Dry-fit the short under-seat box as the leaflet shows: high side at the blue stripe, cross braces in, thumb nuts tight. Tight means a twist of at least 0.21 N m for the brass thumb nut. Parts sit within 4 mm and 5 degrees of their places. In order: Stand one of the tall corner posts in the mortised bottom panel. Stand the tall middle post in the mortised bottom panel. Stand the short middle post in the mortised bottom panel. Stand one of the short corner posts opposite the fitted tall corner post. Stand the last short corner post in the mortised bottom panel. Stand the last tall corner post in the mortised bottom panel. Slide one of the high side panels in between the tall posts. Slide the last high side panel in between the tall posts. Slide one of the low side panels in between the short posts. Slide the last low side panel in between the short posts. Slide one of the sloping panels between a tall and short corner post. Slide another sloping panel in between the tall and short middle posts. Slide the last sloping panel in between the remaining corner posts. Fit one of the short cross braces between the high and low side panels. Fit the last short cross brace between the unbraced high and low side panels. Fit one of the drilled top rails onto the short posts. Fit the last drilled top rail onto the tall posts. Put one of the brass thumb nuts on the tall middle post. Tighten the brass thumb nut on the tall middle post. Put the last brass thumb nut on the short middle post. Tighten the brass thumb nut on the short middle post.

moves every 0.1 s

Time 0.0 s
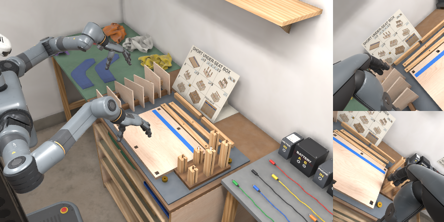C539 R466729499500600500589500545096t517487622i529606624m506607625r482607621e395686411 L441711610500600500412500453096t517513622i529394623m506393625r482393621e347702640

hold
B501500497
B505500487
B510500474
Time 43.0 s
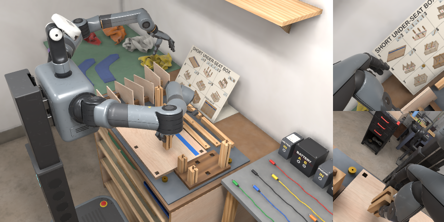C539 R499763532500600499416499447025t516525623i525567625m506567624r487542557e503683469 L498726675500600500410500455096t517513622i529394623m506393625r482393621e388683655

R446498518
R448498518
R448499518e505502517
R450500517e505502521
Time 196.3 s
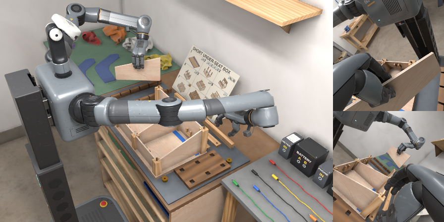C539 R561724503479595523436469570046t517516623i526578625m506578625r487540566e503678474 L464721622499600502511499599000t517461623i524444625m506446624r487449621e388662650

L496500452499462499500t505471485i498521490m500508496r500506497
L496502455499465499500
L497508464499472499500
L498515476499481499500
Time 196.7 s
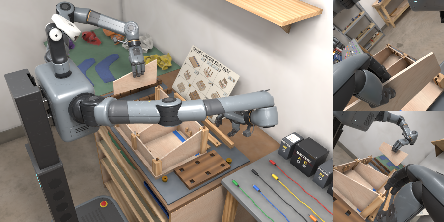C539 R561724503479595523436469570046t517516623i526578625m506578625r487540566e503678474 L462723605499600501465499594000t517461623i524444625m506446624r487449621e375661650

L499517487499490499500
L500514496
L500509500499499500500e501499500
hold
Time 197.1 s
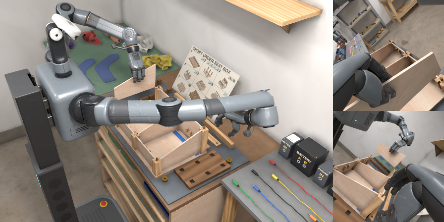C539 R561724503479595523436469570046t517516623i526578625m506578625r487540566e503678474 L462728603499600500460500592000t517461623i524444625m506446624r487449621e374661650

hold
hold
L501501500499500499500
L501502501498501498500
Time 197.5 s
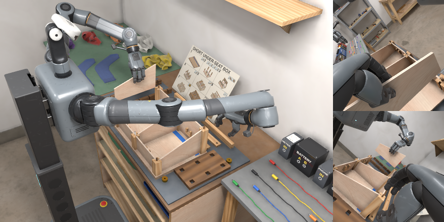C539 R561724503479595523436469570046t517516623i526578625m506578625r487540566e503678474 L462728603500600499460501592000t517461623i524444625m506446624r487449621e374661650

L501502502498501498500t504471486m500507497
L501502502498501498500
L501502501497500498500
L501503501497500498500
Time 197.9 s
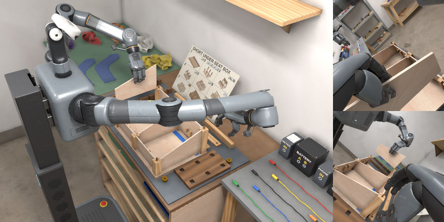C539 R561724503479595523436469570046t517516623i526578625m506578625r487540566e503678474 L463729603503600495461506592000t517461623i524444625m506446624r487449621e374663651

L500504500
L500505500
L500506500
L500506500
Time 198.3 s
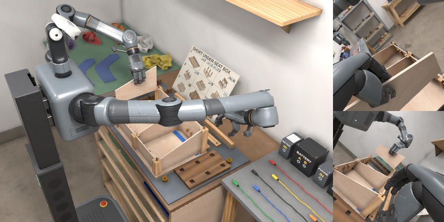C539 R561724503479595523436469570046t517516623i526578625m506578625r487540566e503678474 L463732603504600494461507592000t517461623i524444625m506446624r487449621e374664651

L501504501
hold
L501500501
L500500501
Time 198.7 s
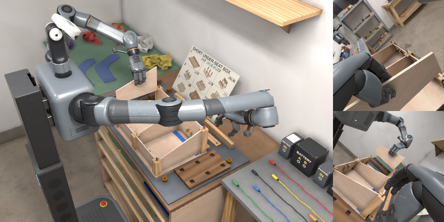C539 R561724503479595523436469570046t517516623i526578625m506578625r487540566e503678474 L464733604504600494461507592000t517461623i524444625m506446624r487449621e374664651

L500500501500499500500
L499500501
L499500501
L499500501500499500500
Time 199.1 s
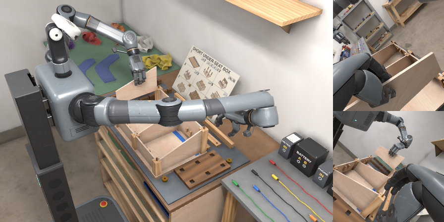C539 R561724503479595523436469570046t517516623i526578625m506578625r487540566e503678474 L463733604504600494460507591000t517461623i524444625m506446624r487449621e374665651

L501500500500500500500
L502500500r501507497
hold
hold
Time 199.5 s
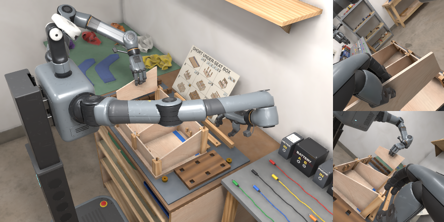C539 R561724503479595523436469570046t517516623i526578625m506578625r487540566e503678474 L464733604504600494460507591000t517461623i524444625m506446624r487449621e374665651

hold
L500505500
L500510500501501500500
L500512500
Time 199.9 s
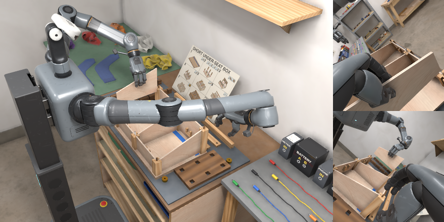C539 R561724503479595523436469570046t517516623i526578625m506578625r487540566e503678474 L464736604504600495461506592000t517461623i524444625m506446624r487449621e375665652

L500511500501500499500
L500511500
L499511500
L501510501
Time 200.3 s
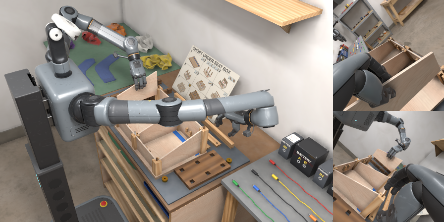C539 R561724503479595523436469570046t517516623i526578625m506578625r487540566e503678474 L464741604504600496461506592000t517461623i524444625m506446624r487449621e376667652

L502510501
L503510501
L503509500500499499500t503472487r501507496
L501505500
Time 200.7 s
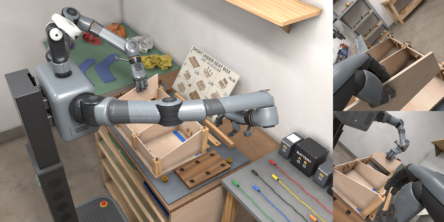C539 R561724503479595523436469570046t517516623i526578625m506578625r487540566e503678474 L465745605505600496460506592000t517462623i524444625m506446624r487450621e378668653

hold
hold
hold
hold
L501501500501500501500
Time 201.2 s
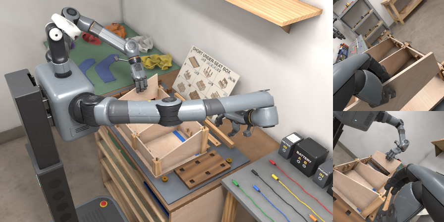C539 R561724503479595523436469570046t517516623i526578625m506578625r487540566e503678474 L465745605505600496460506592000t517462623i524444625m506447624r487450620e378669653

L501502500
L501503500500501501500
L500504500m500505498r500506497
L500504500500500500500
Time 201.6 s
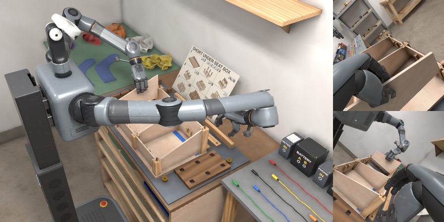C539 R561724503479595523436469570046t517516623i526578625m506578625r487540566e503678474 L466747605504600496461505592000t517462623i524444625m506447624r487450620e380669653

L499504500
L499503499
L498502499
hold
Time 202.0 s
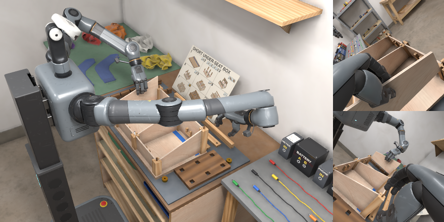C539 R561724503479595523436469570046t517516623i526578625m506578625r487540566e503678474 L465748605504600496461505592000t517462623i524444625m506446624r487450620e380669653

L499500501
L499500501500501500500
hold
L500500500500501500500
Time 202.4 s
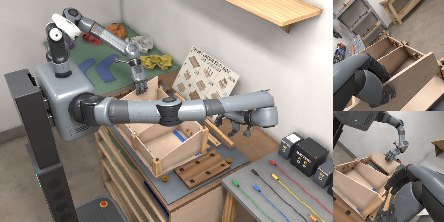C539 R561724503479595523436469570046t517516623i526578625m506578625r487540566e503678474 L465748605504600496461505592000t517462623i524444625m506446624r487450620e380669653

L499500500
L499501500
L499501499
L499501499
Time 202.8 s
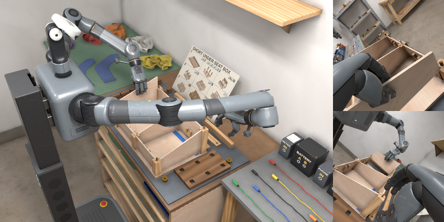C539 R561724503479595523436469570046t517516623i526578625m506578625r487540566e503678474 L465749605504600496462505592000t517462623i524444625m506446624r487450620e380670653

L499500499
hold
hold
L500503500
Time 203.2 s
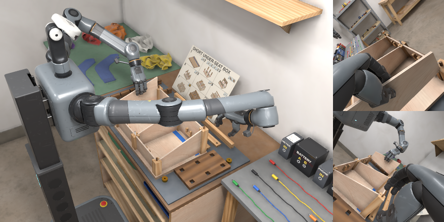C539 R561724503479595523436469570046t517516623i526578625m506578625r487540566e503678474 L464749604504600496462505592000t517462623i524444625m506446624r487450620e380670653

L500507500
L500514500
L500520500
L499524500500499500500
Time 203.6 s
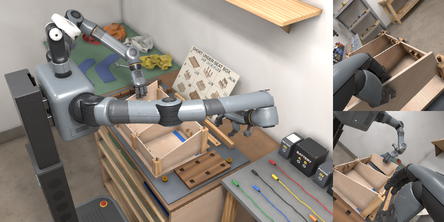C539 R561724503479595523436469570046t517516623i526578625m506578625r487540566e503678474 L465756605504600496462505592000t517462623i524444625m506446624r487450620e381672654

L499524500
L499521499e507507501
L499517499e507505500
L500512500
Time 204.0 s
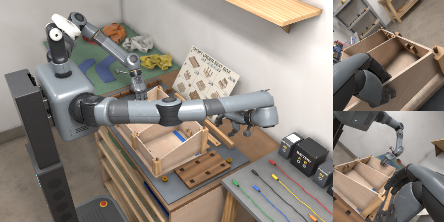C539 R561724503479595523436469570046t517516623i526578625m506578625r487540566e503678474 L464765604504600496461505592000t517462623i524444625m506446624r487450620e384675654

L500509500
L500507500
L500506500
hold
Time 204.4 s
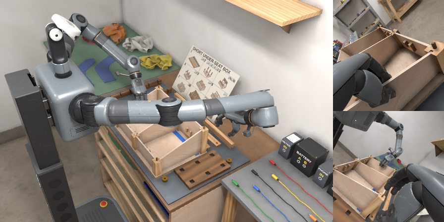C539 R561724503479595523436469570046t517516623i526578625m506578625r487540566e503678474 L464768604504600496461505592000t517462623i524444625m506446624r487450620e385677654

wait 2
L499500500t501485495i499511496m500503499r500503498
Lt500499500i500501500m500501500r500501500
Lt500501500i500499500m500499500r500499500
Lt500501500i500498500m500498500r500498500
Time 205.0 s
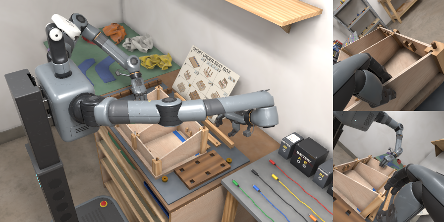C539 R561724503479595523436469570046t517516623i526578625m506578625r487540566e503678474 L464768604504600496461505592003t517464624i524443625m506446625r487449621e385677654

Lt500501499i500498499m500497499r500497500
Lt500502500i500497500m500497500r500497500
Lt500508499i501492499m500491500r499489500
Lt500513500i501487500m500487500r499485500
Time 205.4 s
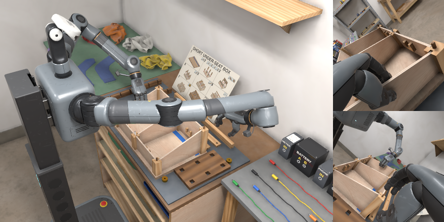C539 R561724503479595523436469570046t517516623i526578625m506578625r487540566e503678474 L464768604504600496461505592010t517467623i525439625m506442624r487445621e385677654

Lt500517500i502484500m500487500r498481500
Lt500518500i502483500m500485500r498481501
Lt500519501i502483500m500484501r498480500
Lt500519501i502483500m500482501r499484501
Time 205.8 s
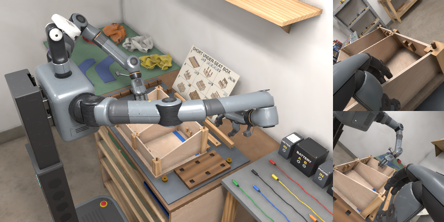C539 R561724503479595523436469570046t517516623i526578625m506578625r487540566e503678474 L464768604504600496461505592049t517487623i527419625m506423625r485421621e385677654

Lt500518500i502482500m500480500r498482500
Lt500517498i501485500m500478499r498480500
Lt500514497i501489499m500481499r499486499
Lt500509498i501494499r499491499
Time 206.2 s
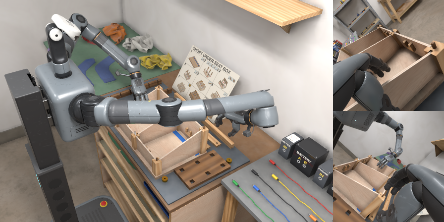C539 R561724503479595523436469570046t517516623i526578625m506578625r487540566e503678474 L464768604504600496461505592093t517508623i529399625m506398625r482398621e385677654

Li501495499m500495500r500495500
hold
Lr500498500
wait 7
L500498500
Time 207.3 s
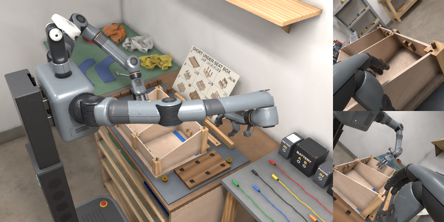C539 R561724503479595523436469570046t517516623i526578625m506578625r487540566e503678474 L464768604504600496461505592096t517513622i529394623m506393625r482393621e385677654

L500496500
L500491500
L500486500
L500481500
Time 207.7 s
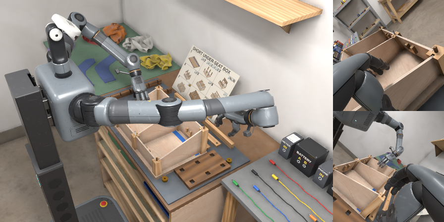C539 R561724503479595523436469570046t517516623i526578625m506578625r487540566e503678474 L464763604504600496461505592096t517513622i529394623m506393625r482393621e384676654

L500476500
L499475500
L499478500
L500484500
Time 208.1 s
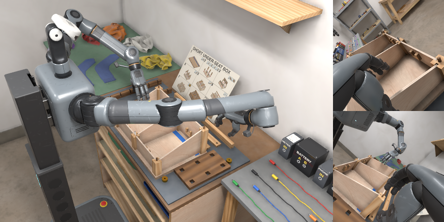C539 R561724503479595523436469570046t517516623i526578625m506578625r487540566e503678474 L464754604504600496461505592096t517513622i529394623m506393625r482393621e381671653

L500489500
L500494500
hold
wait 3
Lr500505501
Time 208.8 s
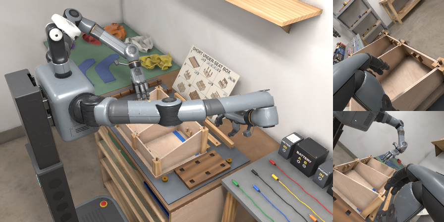C539 R561724503479595523436469570046t517516623i526578625m506578625r487540566e503678474 L464751604504600496461505592096t517513622i529394623m506393625r482393621e380670653

Lr502528499
Lr505559478
Lr504560453
Lr502537448
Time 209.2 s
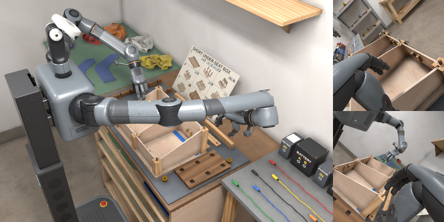C539 R561724503479595523436469570046t517516623i526578625m506578625r487540566e503678474 L464751604504600496461505592096t517513622i529394623m506393625r487450602e380670653

hold
Lr500501490
Lr500500496
hold
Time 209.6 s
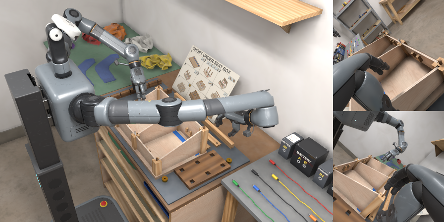C539 R561724503479595523436469570046t517516623i526578625m506578625r487540566e503678474 L464751604504600496461505592096t517512622i529394623m506393625r487460568e380670653

Lr500499498
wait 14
L500496500t500489502i499508501m500504500
L500491500500501500500t500484502i499513501m500510500
L502484500500504500500t500483502i499515501m500512500
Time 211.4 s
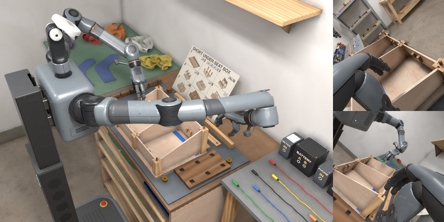C539 R561724503479595523436469570046t517516623i526578625m506578625r487540566e503678474 L464750604504600496462505592089t517504623i528402625m506397625r487460567e379670653

L505479501500509500500t500487500i499512500m500512500
L510480504501517500500t500487500i499512500m500512500
L514485506501526499500t500486500i499512500m500512500
L517491507501532499500t500486500i499512500m500512500e540500494
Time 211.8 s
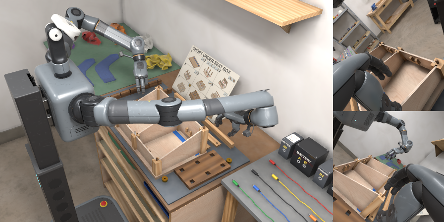C539 R560724503479595523436469570046t517516623i526578625m506578625r487540566e503678474 L468742606504600496486504599056t517487624i527417625m506412625r487460567e386669652

L519496507501535500500t500495500i499512500m500512500e547502490
L520498507501537500500t500498500i500505500m500512500e549505487
L520500507501537499500t500498500i500504500m500505500e549506483
L520500507502538499500i500502500m500505500e549507479
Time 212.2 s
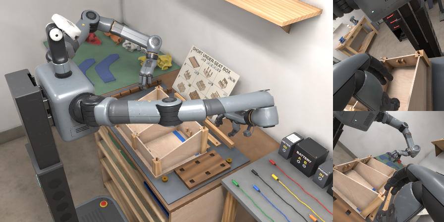C539 R561724503479595523436469571046t517516623i526578625m506578625r487540566e503678474 L476740609503600495539504592038t517481624i526427625m506426625r487460567e407670647

L520500507502538499500t500497500m500503500e546508476
L520500507502537499500t500496499i500503499m500504499r500500499e541507474
L520501508502537499500t500499500i500501500m500502500r500501500e538506472
L520501508502538499500i500499500r500501500e535505470
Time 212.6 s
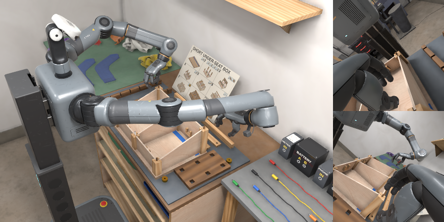C539 R561724503479595523436469571046t517516623i526578625m506578625r487540566e503678474 L485740612502600495582501557031t517477623i526430624m506429624r487460566e424674636

L520500508501538499500i500499500r500500501e531503469
L519500508501538499500
L519500508502538499500r500499500
L520500508502538499500
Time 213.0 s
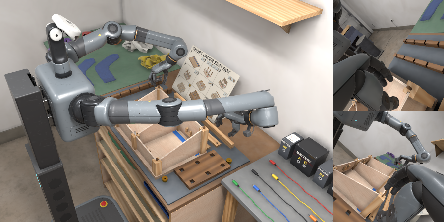C539 R561724503479595523436469571046t517516623i526578625m506578625r487540566e503678474 L493740615500600495600500504032t517478624i526429624m506429625r487460567e436675623

L520500508502538499500
L520501509501538498500
L520500509501538498500
L520500509501538498500
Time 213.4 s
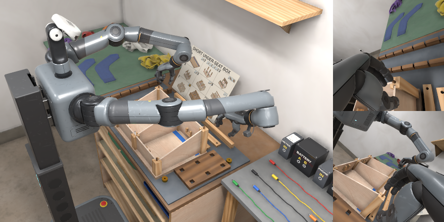C539 R561724503479595523436469570046t517516623i526578625m506578625r487540566e503678474 L502740619499600496586499450032t517478624i526429624m506429625r487459567e440673615

L520500509501538498500
L519500509500538499500
L520500509500538499500
L520500509500538498500
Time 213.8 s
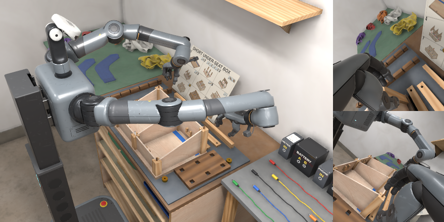C539 R561724503479595523436469570046t517516623i526578625m506578625r487540566e503678474 L510740622497600496546498411032t517478624i526429624m506429625r487459567e439669614

L520499509500539498500
L520499509500539498500e489486510
L520500509499539498500
L520500508499538498500
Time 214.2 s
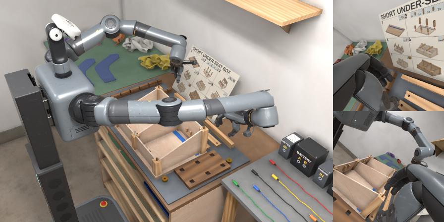C539 R561724503479595523436469570046t517516623i526578625m506578625r487540566e503678474 L519740625497600497491497400032t517478624i526429624m506429625r487459567e435664619

L520500508499538498500
L520501509498538499500
L519504509498537499500
L518512508498536498500
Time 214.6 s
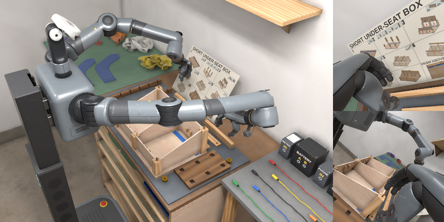C539 R561724503479595523436469570046t517516623i526578625m506578625r487540566e503678474 L527741629495600497439495421032t517478624i526429624m506429625r487459567e430666626

L517521507498533498500
L512532506499522498500
L506539503499511498500
L502537500
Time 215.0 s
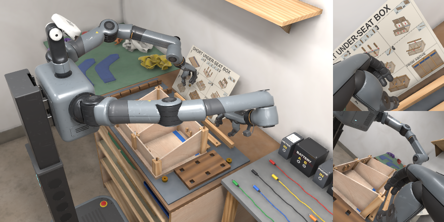C539 R561724503479595523436469570046t517516623i526578625m506578625r487540566e503678474 L532753631495600497416495446032t517478624i526429624m506429625r487459567e430677631

L501530500500501499500
L500520500
L499512500
hold
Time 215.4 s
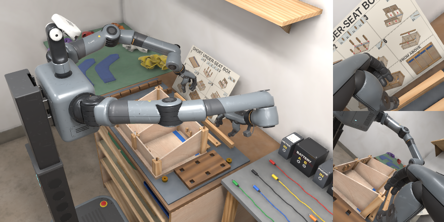C539 R561724503479595523436469570046t517516623i526578625m506578625r487540566e503678474 L533763631496600498416495447032t517478624i526429624m506429625r487459567e431682631

hold
L500500500
hold
hold
R500505500e500505501 L500505500e501503499
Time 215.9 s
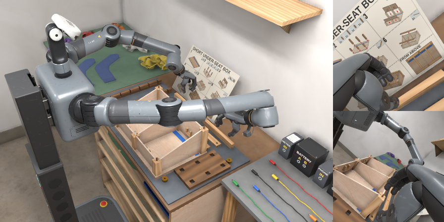C539 R561724503479595523436469570046t517516623i526578625m506578625r487540566e503678474 L533763631496600498416495446032t517478624i526429624m506429625r487459567e431682631

R500513500e500514501 L500513500e501511499
R500521500e500521500 L500521500e500519500
R500525500e500523499 L500525500e500523500
R500525500e500523499 L500525500e500524500
